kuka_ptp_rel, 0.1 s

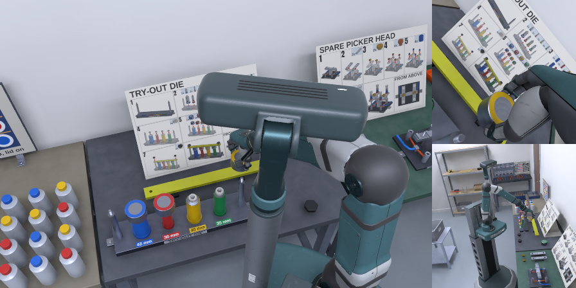R joints -55 2 129 12 -1, 311 378 170, 0 -1 -100, 57 82 0, 51, tips 15 14 124, 21 80 125, 4 79 126. Torso joints 625. Base. Camera -392 78 1166, 56 30 -77, 46 -89 -1

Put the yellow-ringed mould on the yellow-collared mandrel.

PTP_REL {A1 -2.94, A2 -0.61, A3 -0.55, A4 1.16, A5 -0.24}
GRIP(35.8)
